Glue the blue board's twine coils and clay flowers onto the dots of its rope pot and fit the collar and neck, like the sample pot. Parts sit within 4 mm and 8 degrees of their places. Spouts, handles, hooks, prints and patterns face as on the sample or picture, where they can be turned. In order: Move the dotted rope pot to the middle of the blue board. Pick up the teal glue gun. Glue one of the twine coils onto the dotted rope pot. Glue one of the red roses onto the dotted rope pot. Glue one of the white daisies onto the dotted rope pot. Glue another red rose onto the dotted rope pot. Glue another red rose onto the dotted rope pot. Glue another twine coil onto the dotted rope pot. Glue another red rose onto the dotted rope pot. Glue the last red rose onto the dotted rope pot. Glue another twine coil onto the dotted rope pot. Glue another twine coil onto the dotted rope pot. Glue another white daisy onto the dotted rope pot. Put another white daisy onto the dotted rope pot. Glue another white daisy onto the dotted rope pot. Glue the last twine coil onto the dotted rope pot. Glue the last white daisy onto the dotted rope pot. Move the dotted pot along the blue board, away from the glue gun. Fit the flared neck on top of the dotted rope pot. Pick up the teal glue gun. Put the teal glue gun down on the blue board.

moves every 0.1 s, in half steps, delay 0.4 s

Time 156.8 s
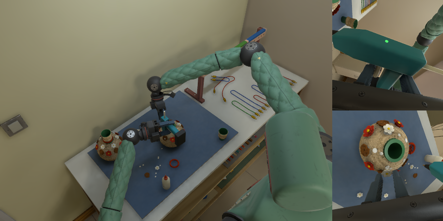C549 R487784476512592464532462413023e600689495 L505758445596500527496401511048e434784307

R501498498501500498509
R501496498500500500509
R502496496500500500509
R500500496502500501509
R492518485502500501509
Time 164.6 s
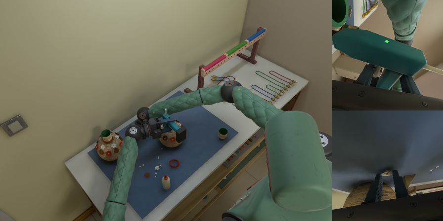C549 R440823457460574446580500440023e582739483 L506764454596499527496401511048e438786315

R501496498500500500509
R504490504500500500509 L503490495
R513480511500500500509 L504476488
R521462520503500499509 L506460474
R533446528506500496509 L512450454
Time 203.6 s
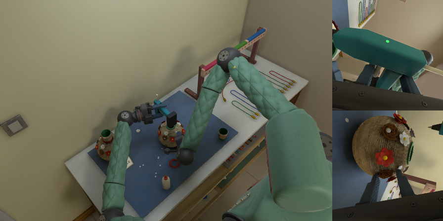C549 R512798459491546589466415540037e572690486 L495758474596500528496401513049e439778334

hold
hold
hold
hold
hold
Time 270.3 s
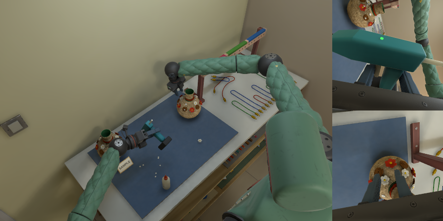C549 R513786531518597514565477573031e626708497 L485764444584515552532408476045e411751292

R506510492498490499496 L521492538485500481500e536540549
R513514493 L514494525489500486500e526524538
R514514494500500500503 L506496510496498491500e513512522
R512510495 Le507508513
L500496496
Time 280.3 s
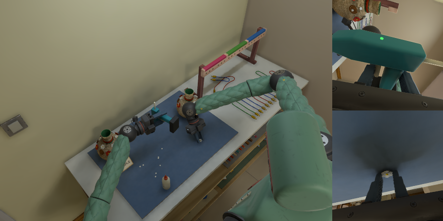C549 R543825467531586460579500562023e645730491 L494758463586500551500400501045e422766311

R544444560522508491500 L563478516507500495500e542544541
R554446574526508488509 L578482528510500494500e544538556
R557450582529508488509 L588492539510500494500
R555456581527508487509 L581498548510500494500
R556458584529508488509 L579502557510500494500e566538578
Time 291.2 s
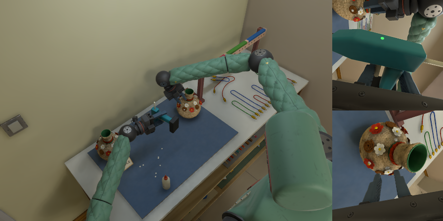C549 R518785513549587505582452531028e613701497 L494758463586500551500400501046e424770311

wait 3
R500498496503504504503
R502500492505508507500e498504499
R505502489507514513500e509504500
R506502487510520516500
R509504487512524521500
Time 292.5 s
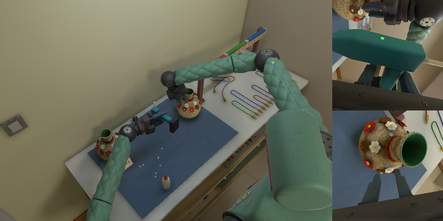C549 R520787511538592506591462514031e621701497 L494758463586500551500400501046e424769311

R508508488512526521500
R508510493511524519500
R504506496510518516500
R503504499507512513500
R503506504
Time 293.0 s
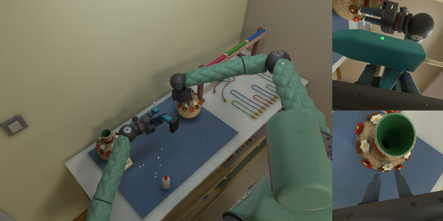C549 R522789508518598511598483488031e634704497 L494758463586500551500400501046e424769311

R503512508
R504512509
R504510506500500500497
R503502504
hold
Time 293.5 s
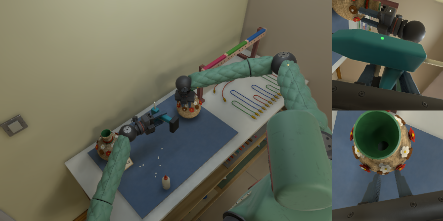C549 R523792509510598515597494475031e641706496 L494758463586500551500400501046e424769311

R501496498502500501497
hold
R500496496500500500497
R500494496
R499492497
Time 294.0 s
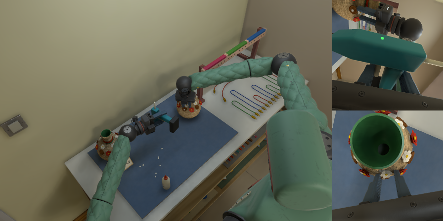C549 R524794510510598515597494475025e641707496 L494758463586500551500400501046e424769311

R499492497
hold
R500496496
hold
hold
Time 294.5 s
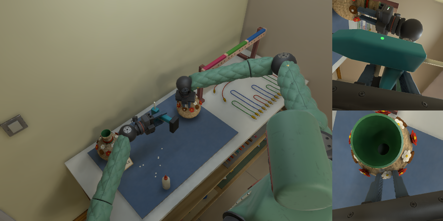C549 R524794510509598515597495475023e642707496 L494758463586500551500400501046e424769311

R496492503496508500500
R494490508491516500500
R492490512489518499500
R494494508492516498500
R496496504
R499500502
R503500499500500500500
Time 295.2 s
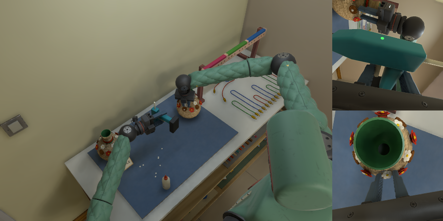C549 R523793511510599512595494470023e641707496 L494758463586500551500400501046e424769311

hold
hold
hold
hold
hold
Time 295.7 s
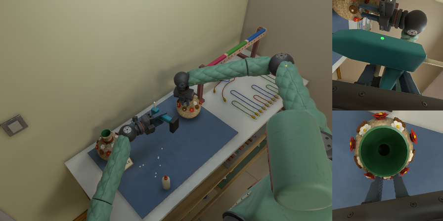C549 R522793513512599507593492464023e639707496 L494758463586500551500400500046e424769311

hold
hold
hold
hold
hold
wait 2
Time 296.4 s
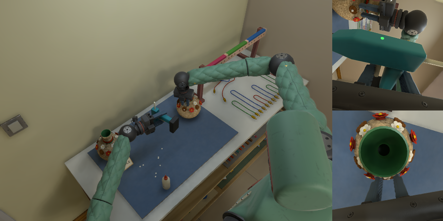C549 R522793513511599507593492464023e639708496 L494758463586500551500400501046e424769311

hold
hold
hold
hold
hold
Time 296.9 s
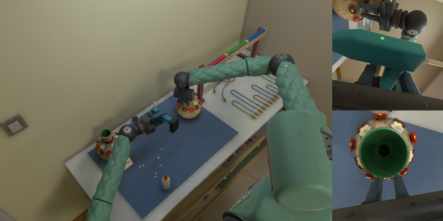C549 R522793513511599507593492464023e639708496 L494758463586500551500400501046e424769311

hold
hold
R502500501500500500496
R502500501500500500509
R502500501502500501509
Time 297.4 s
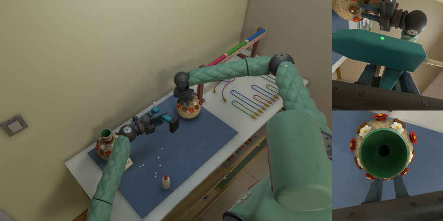C549 R522792513511599507593492464023e639708496 L494758463586500551500400501046e424769311

hold
hold
hold
R503500499501500498509
R503500499501500498509
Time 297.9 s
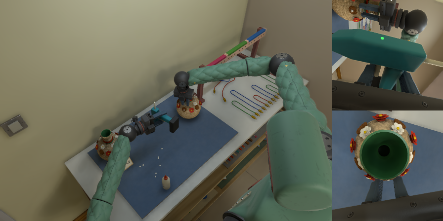C549 R522792513511599506593492464022e639708496 L494758463586500551500400501046e424769311

hold
R503500499500500500510
R503500499500500500508
hold
hold
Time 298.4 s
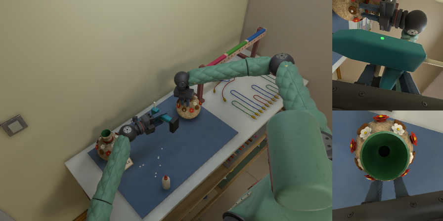C549 R522792513511599507593492464023e639708496 L494758463586500551500400501046e424769311

hold
R498494495
R496490491
R495484488
R494480486e483494503
R496478487
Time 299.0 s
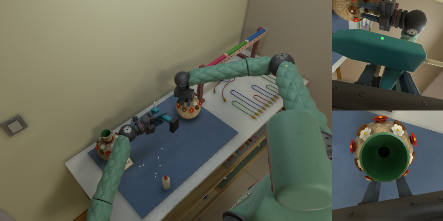C549 R523793513511599506593492464031e639708496 L494758463586500551500400501046e424769311

R495480488
R498486490
hold
hold
hold
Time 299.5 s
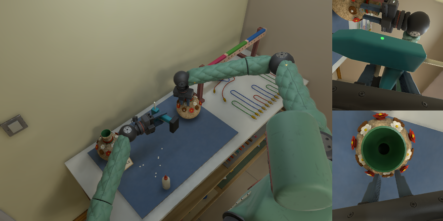C549 R521790511511599507593492464031e639706496 L494758463586500551500400501046e424770311

R502504501496500503500
R504510502490500506500
R506514505
R504512504496500503497
R504508502500500500496
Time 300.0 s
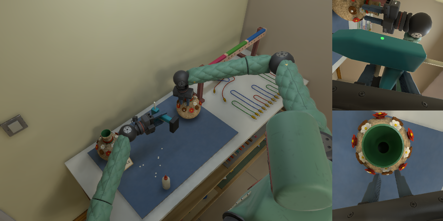C549 R521789510511599506593492464031e639705496 L494758463586500551500400501046e424770311

R502502501
R501498498500500500497
R499496497
R499496497500500500497
hold
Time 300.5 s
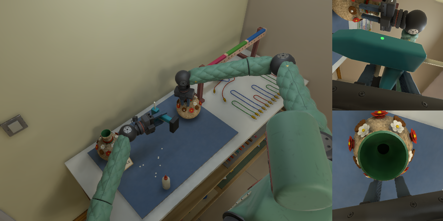C549 R522792512509600502593493464027e641708496 L494758463586500551500400501046e424770311

hold
hold
R500496496503506504500
R498494495505512507497
R498492495504516509496
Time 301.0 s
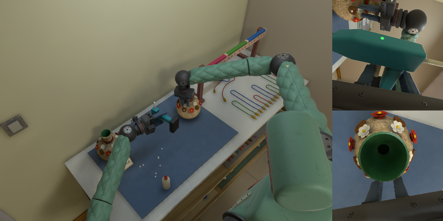C549 R522792512509600501593493464022e640708496 L494758463586500551500400501046e424770311

R499494497504516509500
R501494498504510506497
R500496496
R500496496500500500497
hold
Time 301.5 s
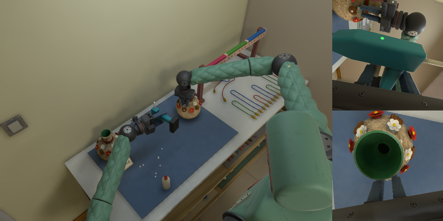C549 R522792512504600503590498456017e642708495 L494758463586500551500400501046e424770311

hold
hold
R500490496500500500521
R500486496
R498488495498504504500
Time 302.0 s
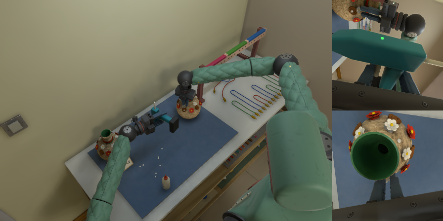C549 R522792512502600504589500454011e644708495 L494758463586500551500400501046e424770311

R496494494495506506500
R493498492489510508500
R489498490486514511500
R490498488485516512500
R491496487486516515500
R492496489487512512500
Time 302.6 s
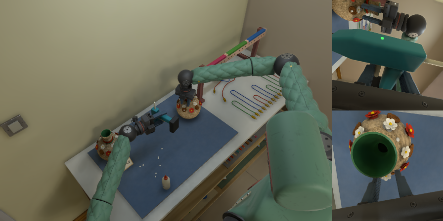C549 R522790511500600502588501452032e645708495 L494758463586500551500400500046e424770311

R494498490491510509500
R495496493
hold
hold
hold
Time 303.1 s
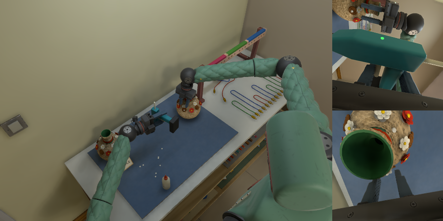C549 R519790509490599491581503441032e648711494 L494758463586500551500400501046e424770311

R501504498
R503512499
R503514499
R500510500500500500497
hold
R501500498500500500497
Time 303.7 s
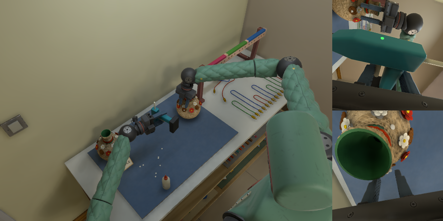C549 R519791509487599489579504439032e649712494 L494758463586500551500400501046e424770311

hold
R502498496500500500497
hold
hold
hold
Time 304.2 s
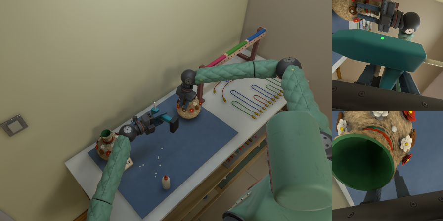C549 R519794509487599489579503439026e649713494 L494758463586500551500400501046e424770311

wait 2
R499496497
R499494497
R499490497
R498484495
R499476493
R497470492
R497468492
R499476493
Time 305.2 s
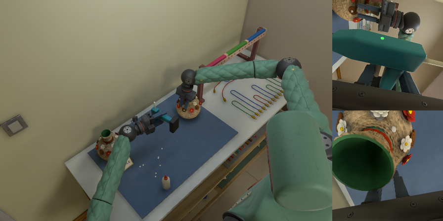C549 R519793509487599489579503439023e649713494 L494758463586500551500400501046e424770311

hold
hold
hold
R508496484497498501500
R522496471
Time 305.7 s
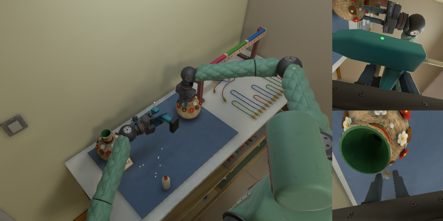C549 R518788508487599489579503439023e649711494 L494758463586500551500400501046e424770311

R544506462497496501500e528504494
R564516458496494503500e546502489
R581530458494494504500
R593540462492494503500
R598548466492492503500
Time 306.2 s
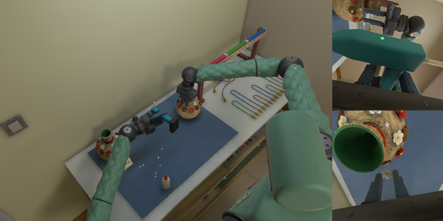C549 R520788505487598487580503440023e652711494 L494758463586500551500400501046e424770311

R597548468492492503500 L501496498
R598550469492492503500 L510488498501500498500
R596550470492492503500 L524480501504500497500
R592554472492492503500 L545478509506500496500
R589556473492492503500e548500475 L561480517509500496500
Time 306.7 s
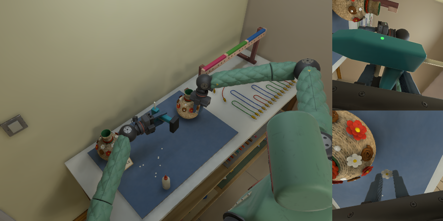C549 R540796496485597482583502444023e671712488 L494758463586500551500400501046e424770311

R581560476492494503500 L576486527509500496500
R568558480495494502500 L582494537510500494500e548532564
R545552487496496500500 L581500548510500494500e556534571
R524540492497496501500 L573504555510500494500e565538575
R510526494 L567506563510500494500e572538579
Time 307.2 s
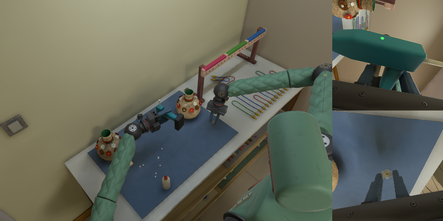C549 R565811489484595474587501450023e690713479 L502755465586496551498400497046e427772315

R503516495 L561508571512500495500e577534583
R499506497 L552508575512500495500e580528585
R499502497500500500507 L543514575510500494500e582524582
L535522573510500494500
L523524565509498496500
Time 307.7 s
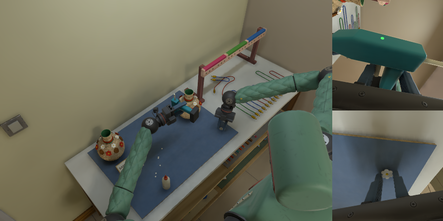C549 R576823487484594469589500453023e695714476 L522756479586488550493401488046e441781331

L511526546506498496500
R499496497 L504524527
L500514509
hold
hold
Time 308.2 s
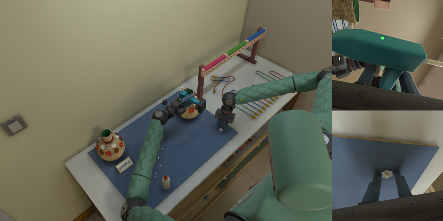C549 R576825487484594469589500454030e694715477 L533761498585479548488403479046e460787348

hold
hold
R498498495502500501497
R498496495502500501496
hold
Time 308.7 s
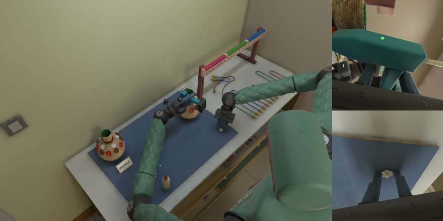C549 R576825487484594469589500454030e694715477 L533765502585478548487403478046e465789351

R500496496500500500497
hold
hold
hold
hold
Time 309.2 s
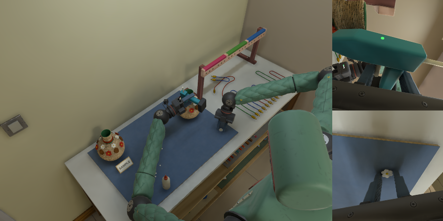C549 R575825486484594470589501454023e694715477 L533765502585478548488403478046e465789351

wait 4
R501496498
R501494498
R499490497
R499480497
R499470497
R501454498
R499446497
R501460498
hold
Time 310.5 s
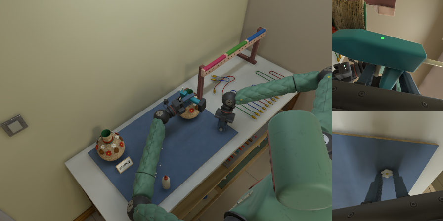C549 R575823486484594470589501454024e695714476 L533765502585478548488403478046e465789351

hold
hold
hold
L500494496501500498495
R500496496
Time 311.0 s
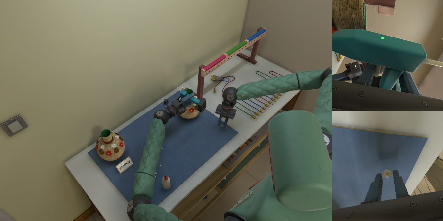C549 R576815486484594470589501454024e697712475 L533765502585478548488403478046e465789351

hold
L501496498
L501498498500500500503
hold
hold
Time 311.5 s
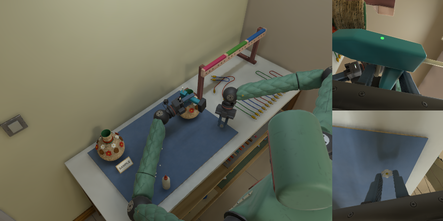C549 R575815486484594470589501454024e697712475 L533765502585477548487403478042e465789351

L499494497
hold
hold
hold
hold
hold
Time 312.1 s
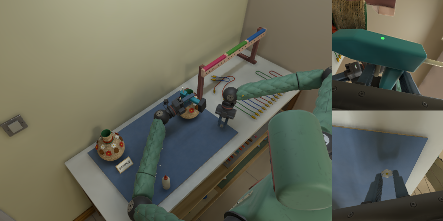C549 R575815486484594470589501454024e697712475 L533765502585478548487403478046e465789351

L498484486499500502500
R499494497501500498500 L495474475497500501500
R494482499504500497500 L488462458496500503500e458480481
R486466502509500496500 L484458443494500504500
R470452507513500493500 L473456428491500504500
R453444512516500490500 L469460419491500504500
R435442519521500488500 L456466418491500504500e429468442
R419440524524500488500 L449476419490502506500
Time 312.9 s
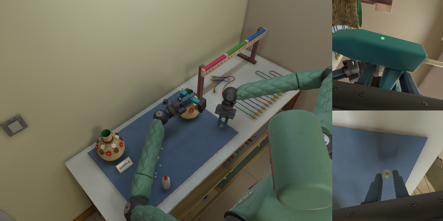C549 R575814486484594471589500454024e697711475 L532761498585479549488403480046e460788348

R411448527524500488500e402498549 L439486425490502506500
R410452528524500488500 L431494432490502506500
R407454529526500488500 L423502439489500504500
R404454530527500487500 L416508449491500504500e460474446
R403458532527500487500 L420516460491500504500
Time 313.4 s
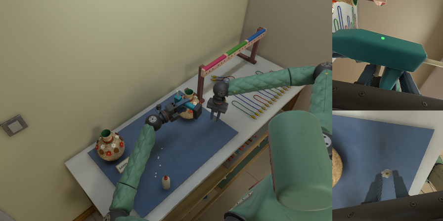C549 R562801491493599486589500453024e686711482 L523753479586488550493401488046e440780331

R407464534524500488500 L427518472493500505500
R415472536523500489500 L444516483494500504500
R426480537521500488500e394494519 L458510490495500502500
R447496534518498491500e413496512 L479504494
R470508528514498494500
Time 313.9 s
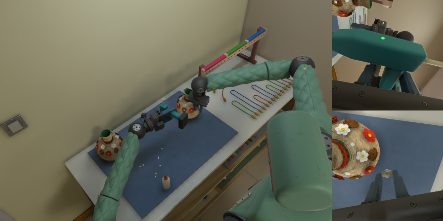C549 R537790499504600508588500453024e659709492 L503755465586496551497400497046e427772315

R490508515
hold
R501496498
hold
R499498497
